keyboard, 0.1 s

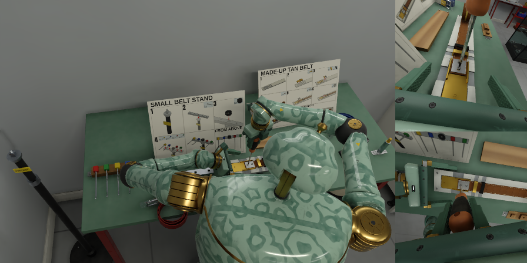R 255 1004 734, 0 100 1, 85 0 53, 33. L 223 1145 722, 89 42 16, 18 0 -98, 110. Base. Camera 1188, 2 79 62, 100 -3 0

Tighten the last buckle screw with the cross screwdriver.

R> s1 q13 x33
